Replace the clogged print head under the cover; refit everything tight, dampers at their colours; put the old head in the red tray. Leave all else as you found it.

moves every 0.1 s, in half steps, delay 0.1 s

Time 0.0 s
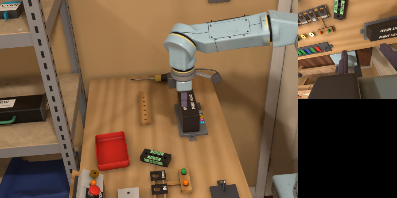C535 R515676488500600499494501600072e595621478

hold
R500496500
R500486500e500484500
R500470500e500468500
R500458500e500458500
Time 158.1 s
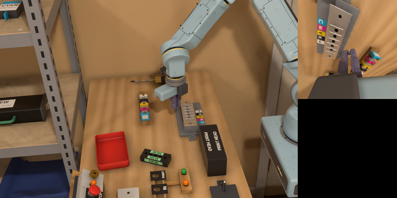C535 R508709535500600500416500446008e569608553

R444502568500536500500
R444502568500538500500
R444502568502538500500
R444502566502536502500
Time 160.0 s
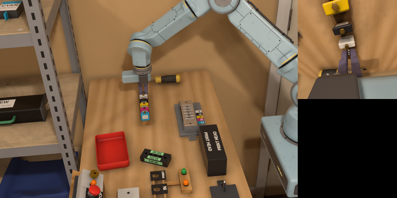C535 R482718568500600500400500495008e553628565

R498512500
R498512500
R500510500
R500510498
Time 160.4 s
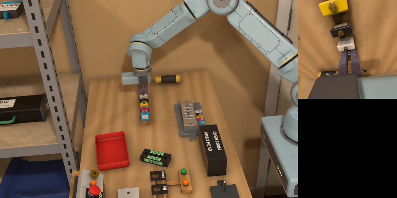C535 R482720568500600500400500495008e552629565

R500510496
R500510496
R500508498
R500506498
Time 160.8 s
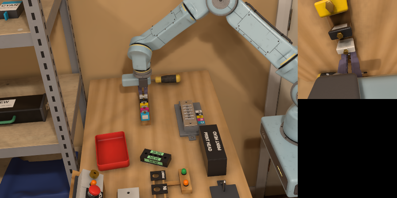C535 R482722568500600500400500495008e552630566

hold
hold
R500504498500500500510
R500504498500500500508
hold
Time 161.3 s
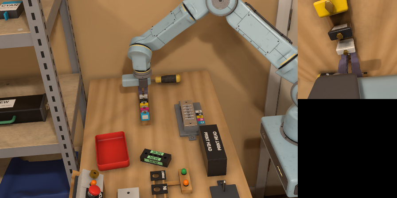C535 R482722568500600500400500495014e552630566

hold
R502502498
R504500498
R506482498
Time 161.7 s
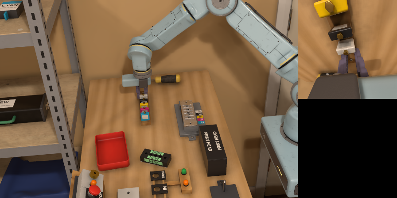C535 R482722567500600500400500495016e552630565

R506452498
R521434485
R546438463
R569454448500500500540
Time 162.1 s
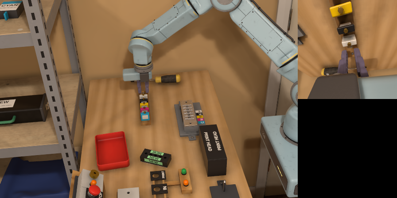C535 R485712565500600500400500495016e559621562

R580474439500500500540
R584490437500500498540
R586496436
R584498439
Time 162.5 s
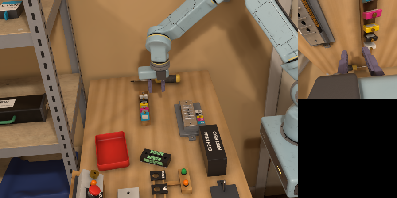C535 R503707552500600500400500495049e571608555

R586500436
R584502437
R579504443498500500500
R559510456
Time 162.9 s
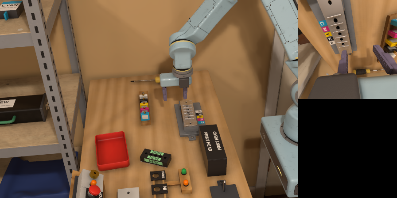C535 R523707537500600500400500495058e581600546

R531518478
R507518492
R502510498
hold
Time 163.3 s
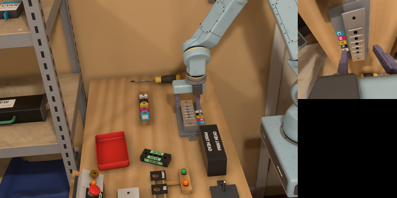C535 R527710533500600500400500495058e581599544

hold
hold
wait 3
R500514500
R500528500e481512513
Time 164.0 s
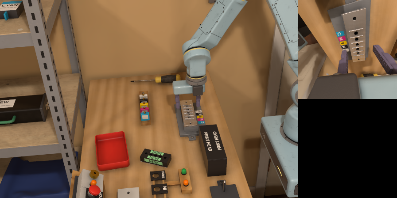C535 R528712533500600500400500495058e580600545

R500532500e477516513
R500528498e477514509
R496520498
R492512501
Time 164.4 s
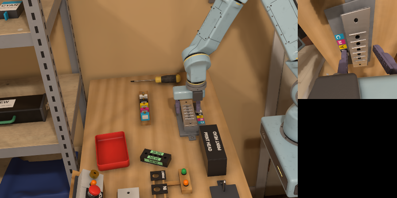C535 R527717533500600500400500495058e575603547

hold
hold
R500498500500500500460
R498500500500500500460
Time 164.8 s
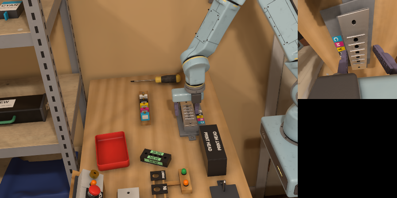C535 R526718533500600500400500495058e574603547

R498500500500500500460
R500500500500500500460
R500500500500500500490
R500500500500500500490
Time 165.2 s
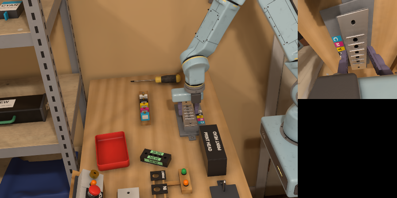C535 R526718533500600500400500495044e574603547

R500500500500500500490
R500496500
R500494500
R500494500
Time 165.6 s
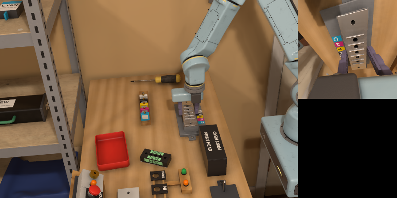C535 R526717533500600500400500495044e575603547

hold
hold
hold
R498488500
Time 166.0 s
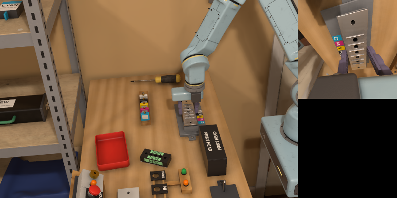C535 R526717533500600500400500495044e575603547

R490478499
R460482497
R426494497
R410506496
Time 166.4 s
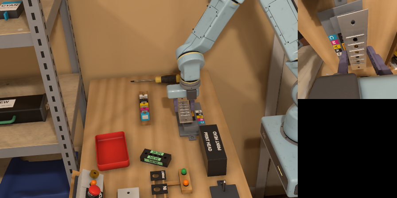C535 R517714533500600500400500495044e572605548

R416514495
R444538498
R476558498
R494554500
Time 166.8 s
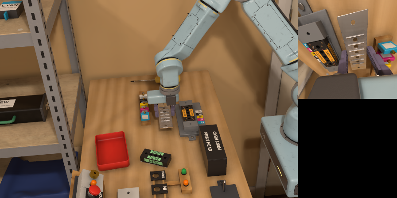C535 R505722532501600500400501495044e560613549

R500534500
R500516500
hold
hold
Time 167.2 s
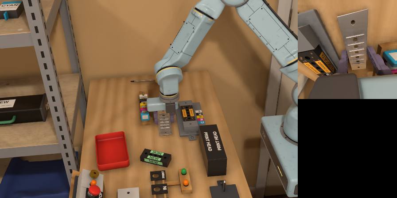C535 R505726532500600500400500495044e557615549

R502504500500500500515
hold
hold
hold
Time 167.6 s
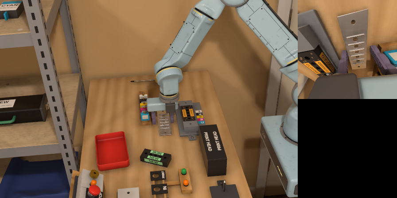C535 R505726532500600500400500495058e557615549

hold
hold
R504502500
R508500499
R508490499
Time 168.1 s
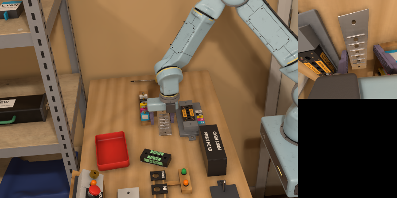C535 R505726532500600500400500495059e558615549

R504474500
R504456502
R506442502
R526444502
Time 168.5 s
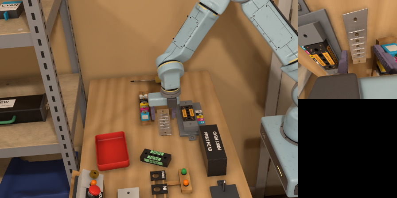C535 R507717532500600500400500495059e563610548

R560458504
R584474505500500500497
R584484505
R564496504
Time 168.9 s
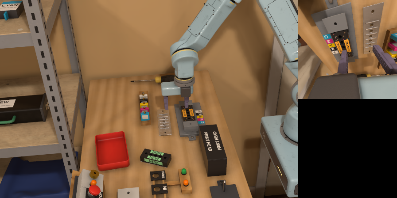C535 R522710533500600500400500495056e578601545

R534510502
R510514501
hold
hold
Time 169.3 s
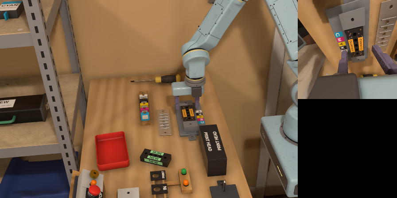C535 R527712534500600500400500495056e579600545

hold
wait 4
R500524500
R500546500
R496546500
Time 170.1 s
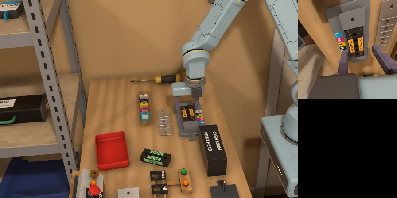C535 R527715534500600500400500495056e575602546

R494530498
R496514498
R498506500
hold
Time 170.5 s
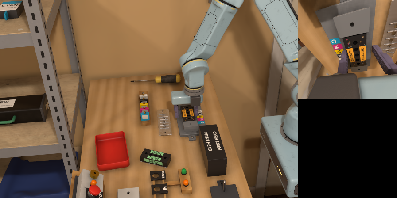C535 R526721534500600500400500495056e572604547

R500500500500500500460
R500500500500500500460
R500500500500500500460
R500500500500500500460
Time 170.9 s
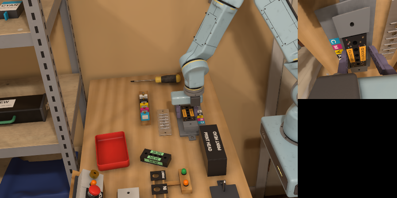C535 R526721534500600500400500495040e571604547

R500500500500500500490
R500500500500500500490
R500500500500500500490
hold
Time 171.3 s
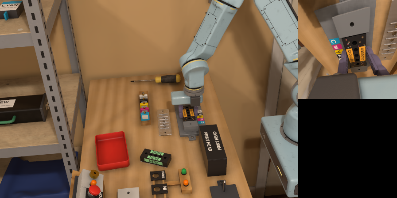C535 R526721534500600500400500495040e572604547

hold
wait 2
R500484500
R498464500
R496446498
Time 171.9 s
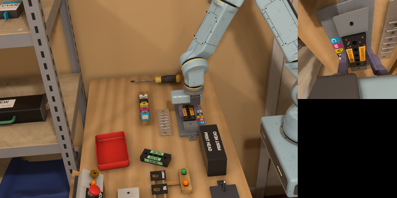C535 R526717534500600500400500495040e574603546

R486438493
R458452477500498500500
R431478460500496500500
R415494449500496498500e438532500
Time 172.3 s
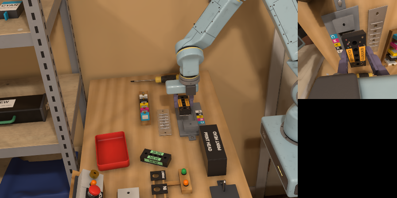C535 R515708527500600500400500493040e575602544

R415498449500496500500
R415500449500496502500
R415500447500496500500
R415498449500496500500
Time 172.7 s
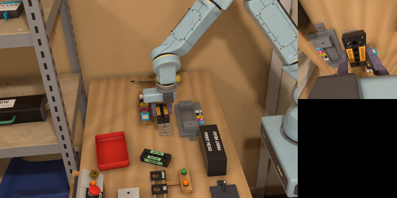C535 R498707517501600500400501490040e560610542

R415498451500496502500
R417500449500496502500
R417500449500496500500
R415500449500496500500
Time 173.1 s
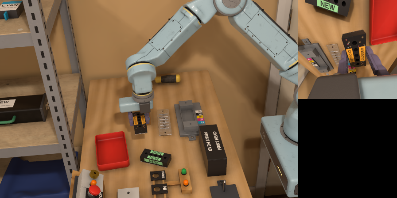C535 R480707506501600500401501487040e547620535

R415500449500496502500
R417504451500496502500
R423510455500496500500
R448522469
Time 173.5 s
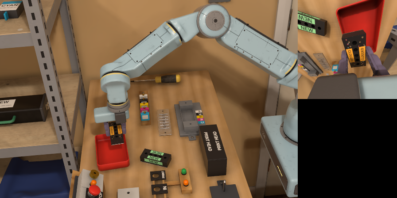C535 R460709495501600500401501484040e534634525

R477530485
R492520497500500502500
hold
hold
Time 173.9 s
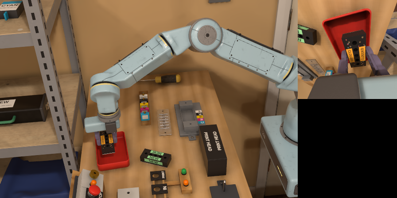C535 R459712494501600500401500484040e531639522

hold
hold
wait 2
R510508503
R518518505500502500500
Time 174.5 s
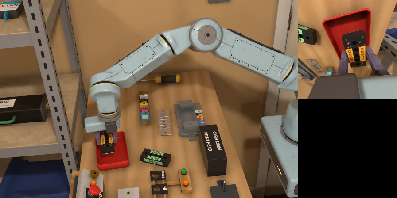C535 R459713494500600500401500484040e531638523

R514532503
R506544502
R502542500
R502528500
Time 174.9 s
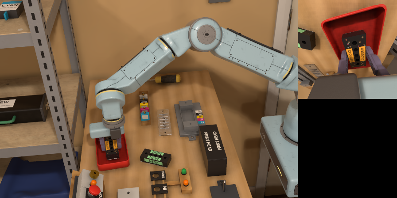C535 R461721494501600500401501485040e530640524

R502514500
R500506500
hold
hold
R500506500500500500510
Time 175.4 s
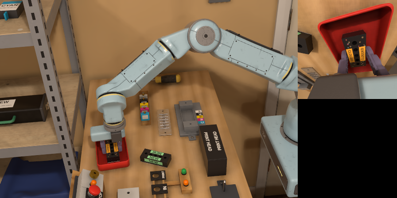C535 R461722494500600500401500485040e530640524

R500506500500500500508
hold
hold
R502498500
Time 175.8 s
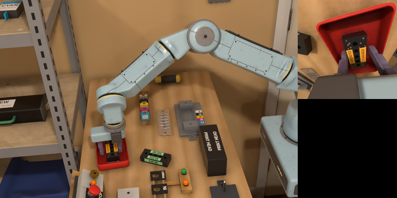C535 R461723494500600500401500485048e530641524

R504494502
R504486502
R502478500e506492506
R502466498e508488505
